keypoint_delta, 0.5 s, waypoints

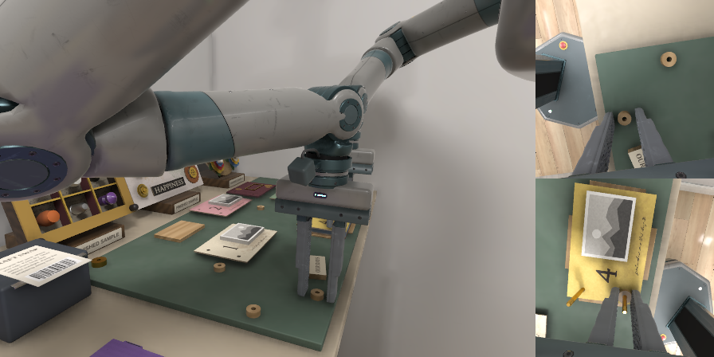R 160 251 695, 0 100 0, 93 0 -36, 18. L 82 268 449, 0 100 0, -93 0 36, 32. Base. Camera 295, 1 22 98, 100 -3 0

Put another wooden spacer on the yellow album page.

R500501500490499504510499496 L500501500518501493482501507 B500500500
